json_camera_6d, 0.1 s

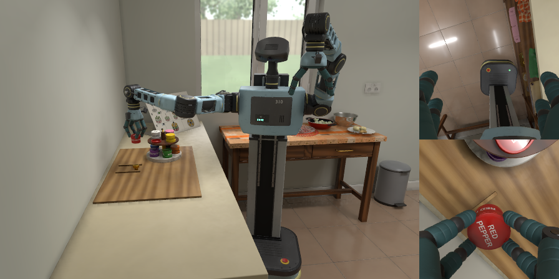R -376 -24 1522, -1 95 30, 86 16 -49, 28, tips 20 -21 129, 19 23 130, -19 22 130, -19 -23 131. L 353 -169 1045, 1 95 30, -99 -4 16, 112, tips 19 66 131, 19 -66 131, -19 -66 131, -19 66 131. Base. Camera 605, 0 -95 -30
{"right": {"position": [-0.376, -0.024, 1.522], "rotation": [0.518, -0.248, 0.819, 0.855, 0.164, -0.491], "gripper": 0.028, "thumb": [0.020, -0.021, 0.129], "index": [0.019, 0.023, 0.130], "middle": [-0.019, 0.022, 0.130], "ring": [-0.019, -0.023, 0.131]}, "left": {"position": [0.353, -0.169, 1.045], "rotation": [-0.161, 0.297, -0.941, -0.987, -0.041, 0.156], "gripper": 0.112, "thumb": [0.019, 0.066, 0.131], "index": [0.019, -0.066, 0.131], "middle": [-0.019, -0.066, 0.131], "ring": [-0.019, 0.066, 0.131]}, "base": [0.000, 0.000, 0.000]}

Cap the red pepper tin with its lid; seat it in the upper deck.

{"right": {"position": [-0.314, -0.071, 1.568], "rotation": [0.569, -0.249, 0.784, 0.823, 0.171, -0.542], "gripper": 0.013, "thumb": [0.019, 0.014, 0.108], "index": [0.019, -0.028, 0.089], "middle": [-0.019, -0.028, 0.090], "ring": [-0.018, 0.028, 0.090]}, "left": {"position": [0.353, -0.169, 1.046], "rotation": [-0.161, 0.296, -0.942, -0.987, -0.042, 0.155], "gripper": 0.112, "thumb": [0.019, 0.066, 0.131], "index": [0.019, -0.066, 0.131], "middle": [-0.019, -0.066, 0.131], "ring": [-0.019, 0.066, 0.131]}, "base": [0.000, 0.000, 0.000]}
